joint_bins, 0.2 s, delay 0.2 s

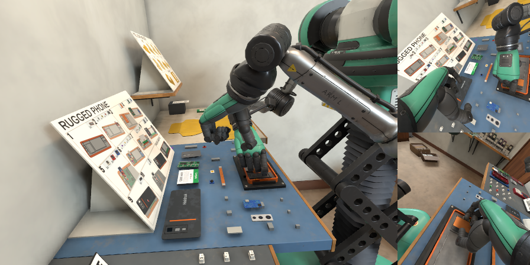R joints 30 12 -47 97 58 -84 -35, 343 77 26, -20 -2 -98, -2 100 -1, 11, tips 18 28 106, 17 65 108, 6 43 67, -10 42 60, -21 40 54. L joints 22 32 -1 116 61 -95 -12, 446 202 168, -11 -12 -99, -75 66 1, 36, tips 15 -12 112, 15 -82 113, 7 -44 75, -10 -40 66, -21 -39 60. Torso joints 286. Base. Camera 500 627 349, 2 -95 -32, -100 0 -8

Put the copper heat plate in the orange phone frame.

127 128 128 125 129 131 124 22 128 128 128 128 128 128 128 128 128 128 128 128 128 128 128 128 128 128 128 128 128 128 97 128 128 128 128 128 128 128 128 128 128 128 128 128 128 128 128 128 128 128
